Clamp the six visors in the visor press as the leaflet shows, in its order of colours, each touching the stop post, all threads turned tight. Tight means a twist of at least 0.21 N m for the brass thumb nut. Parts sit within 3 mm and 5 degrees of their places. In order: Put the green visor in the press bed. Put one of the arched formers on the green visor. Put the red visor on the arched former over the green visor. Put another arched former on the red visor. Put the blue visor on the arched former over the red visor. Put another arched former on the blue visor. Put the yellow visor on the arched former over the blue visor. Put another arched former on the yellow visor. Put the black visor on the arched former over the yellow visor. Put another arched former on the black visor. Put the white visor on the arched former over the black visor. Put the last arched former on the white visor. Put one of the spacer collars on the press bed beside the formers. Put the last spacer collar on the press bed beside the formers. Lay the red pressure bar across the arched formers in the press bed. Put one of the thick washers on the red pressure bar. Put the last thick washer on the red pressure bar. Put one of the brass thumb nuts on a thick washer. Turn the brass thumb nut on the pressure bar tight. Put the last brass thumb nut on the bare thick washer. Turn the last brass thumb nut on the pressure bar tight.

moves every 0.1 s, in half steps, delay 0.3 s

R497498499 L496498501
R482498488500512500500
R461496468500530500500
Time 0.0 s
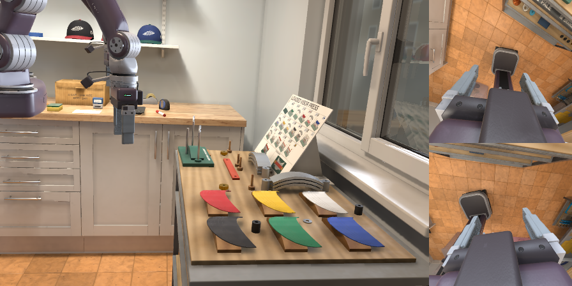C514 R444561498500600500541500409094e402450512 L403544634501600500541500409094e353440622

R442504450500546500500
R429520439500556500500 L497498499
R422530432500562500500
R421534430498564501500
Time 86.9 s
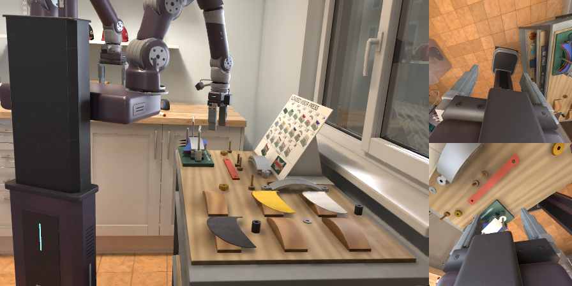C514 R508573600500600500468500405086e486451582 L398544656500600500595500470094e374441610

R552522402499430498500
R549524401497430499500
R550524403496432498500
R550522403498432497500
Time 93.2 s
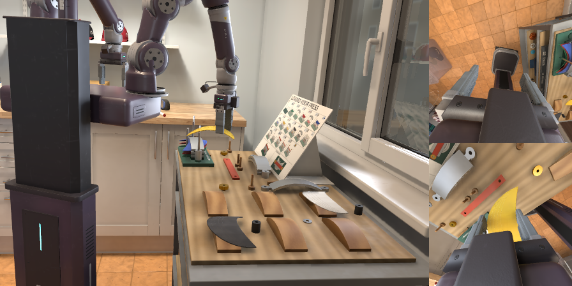C514 R511571588501600499455500411065e487450573 L398544656500600501595500470094e374442610

R452488579503574501500
R452490579503574501500
R452492579503572501500
R454494578503570501500
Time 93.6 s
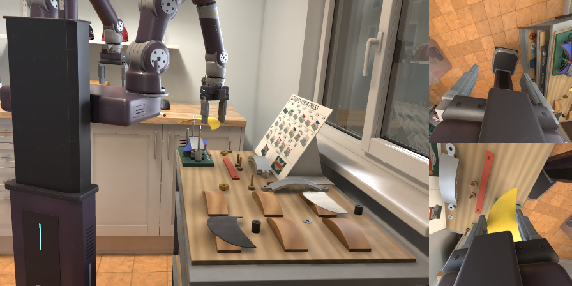C514 R501567605501600499415500447065e478448581 L398544656500600501595500470094e374442610

R461496563503560501500
R469496548503546501500
R482496527503526501500
hold
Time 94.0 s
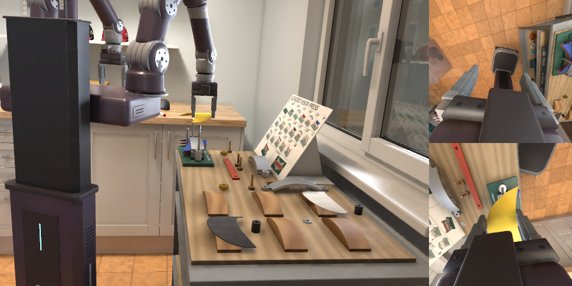C514 R492566622501600499400501496065e472449589 L398544657500600501595500470094e374442610

R499498498501502502500
hold
hold
hold
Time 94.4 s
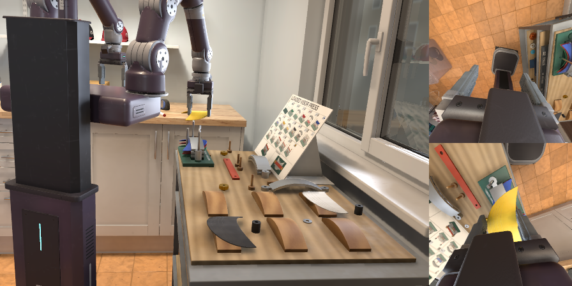C514 R489566627501600500401501512065e470450592 L398544656500600501595500470094e374442609

hold
hold
hold
R499498496
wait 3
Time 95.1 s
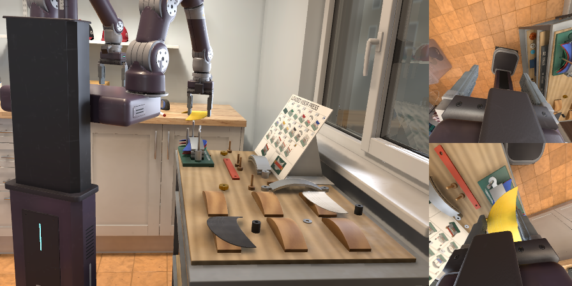C514 R489566627500600500401500512065e470450592 L398544656500600501595500470094e374442610

R499532498
R498564497
R496582498
R496582498
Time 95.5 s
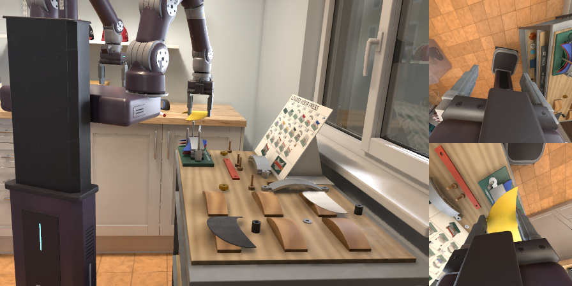C514 R489566626500600500401500512065e470450592 L398544656500600501595500470094e374442610

R494574495
R493558493
R494542495
R496528498
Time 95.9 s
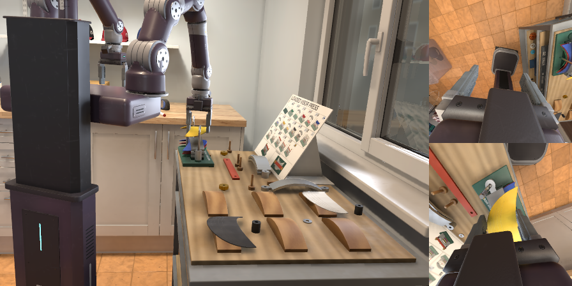C514 R488584626500600499401500512065e475460601 L398544657500600501595500470094e374442610

R496516498502500499500
R494506499
hold
hold
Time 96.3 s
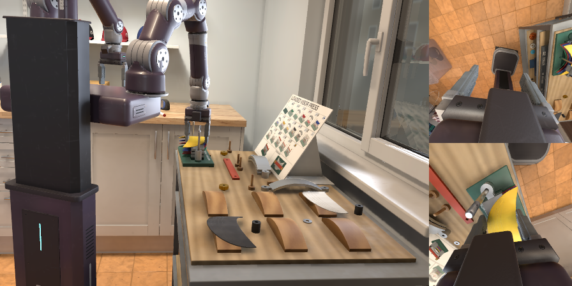C514 R487592626500600500401500512065e477468606 L398544656500600501595500470094e373442609

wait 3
R496500498500500500513
R498500497
hold
hold
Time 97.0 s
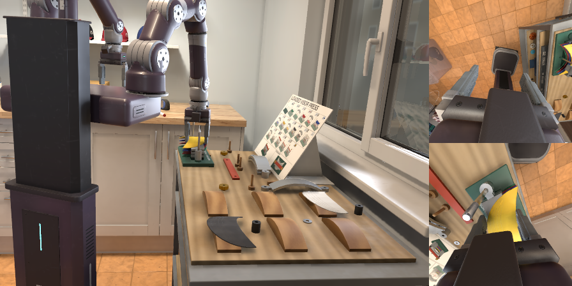C514 R487592626501600501401501513065e476469606 L398544656500600501595500470094e374442609

hold
R499466498
R501434497
R509418496498498501500
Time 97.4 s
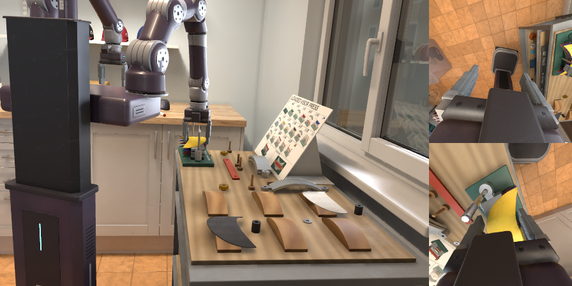C514 R487593626501600500401501513078e477469606 L398544656500600501596500470094e374442609

R525422495498496501500
R556456493500494500500
R583496490498490501500
R597516489498488501500
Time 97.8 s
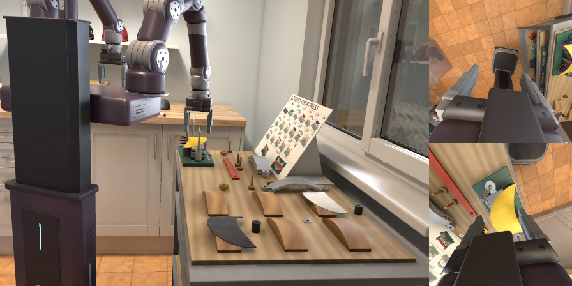C514 R489580625500600501401500512078e474460600 L398544656500600501595500470094e374442609

R600520487499488498500
R599518486499490498500
R596518485499490498500
R596518485501488497500
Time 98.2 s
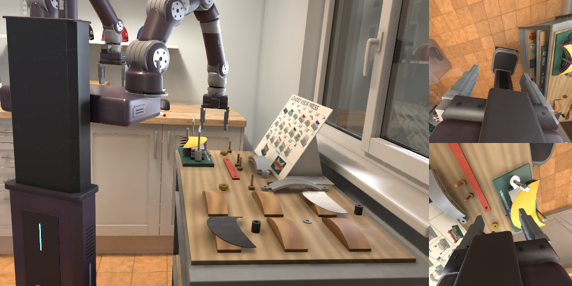C514 R506579624499600500400499505078e482460596 L398544657500600501595500470094e374442610

R597518487501488497500
R597518487499488498500
R594518489499488498500
R578514490501490497500
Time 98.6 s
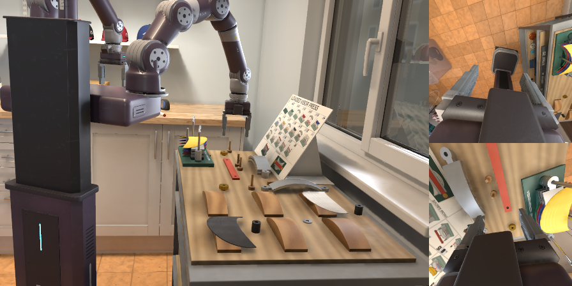C514 R524582621499600500400499497078e495467594 L398544656500600501595500470094e373442609

R556510490501494497500
R530504494
hold
hold
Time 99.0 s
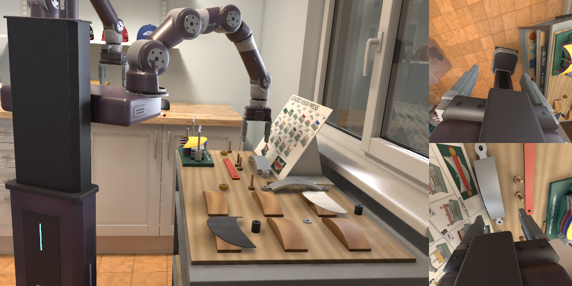C514 R545587618499600500401499489078e505477592 L398544656500600501595500470094e373442609

hold
hold
hold
hold
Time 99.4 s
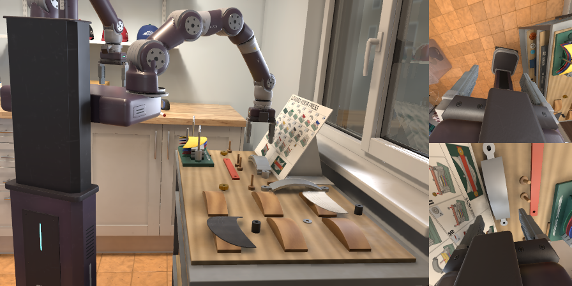C514 R548587618500600499401500488078e507479592 L398544656500600501596500470094e373442609

hold
hold
hold
R497496499
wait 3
R498522497500500500488
R498546497
R497554495
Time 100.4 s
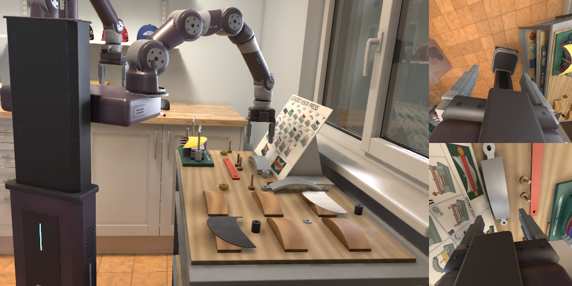C514 R548587618500600499401500488078e507479592 L398544656500600501595500470094e374442609

R499548496502500499500
R498538497
R496526498
R496512498
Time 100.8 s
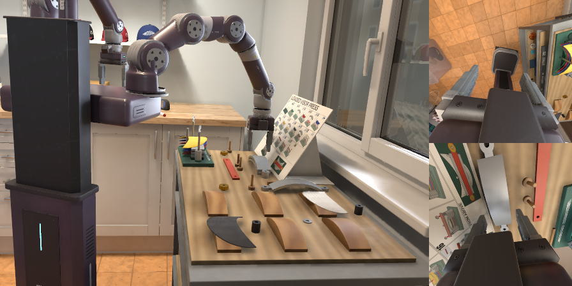C514 R548597618500600499401500488066e509485593 L398544656500600501595500470094e374442609

hold
hold
R499498498500500500460
R497498499500500500460
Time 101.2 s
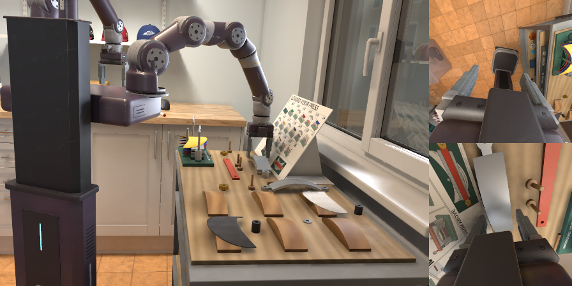C514 R548602617500600500401500488066e511490593 L398544656500600501595500470094e373442609

R497498499500500500460
R497498499500500500490
R497498499500500500490
R499498498500500500490
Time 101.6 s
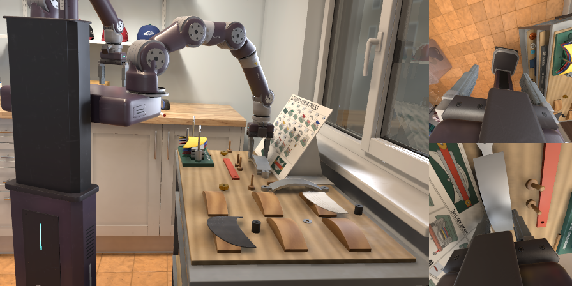C514 R548602617500600500401500488050e511490593 L398544656500600501595500470094e374442609

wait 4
R497478499
R493456500
R472440509
R445434518500498500500
R424438528
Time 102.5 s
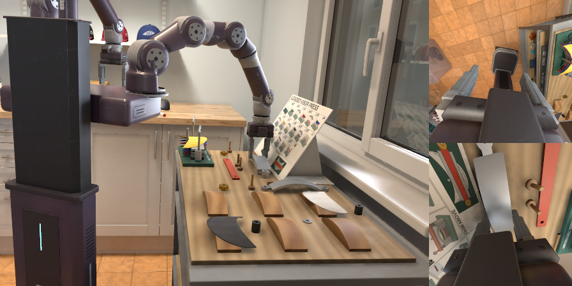C514 R548601617500600500401500488050e511489593 L398544656500600501595500470094e374442609

R413446533
R409450533498498501500
R411448532
R411446532
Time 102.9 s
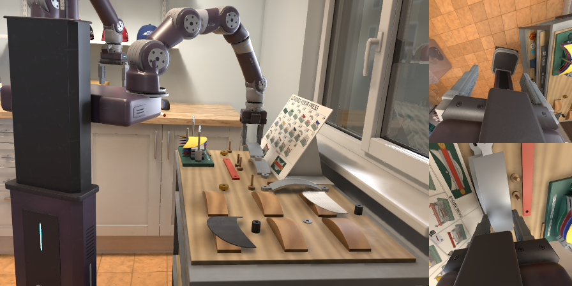C514 R538588621500600500401500487050e503476594 L398544656500600501596500470094e373442609

R413444533501498502500
R413442533
R412444531500498500500
R411448532
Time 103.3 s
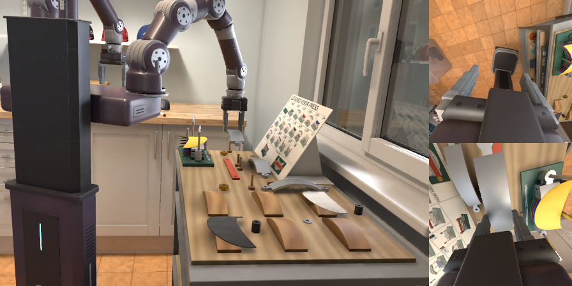C514 R520578629501600500401500487050e490465597 L398544656500600501595500470094e374442609

R407454534498496501500
R406466535
R406480535
R419490531501498502500
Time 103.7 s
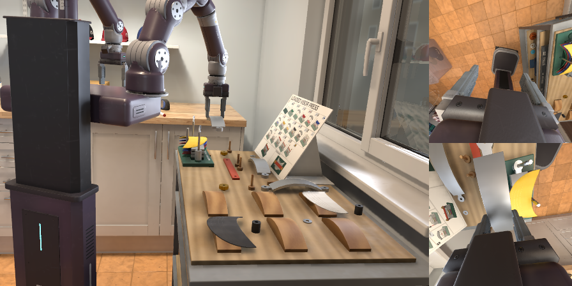C514 R501567636501600500401501486050e477456597 L398544656500600501595500470094e374442609

R440496522
R466498511
hold
hold
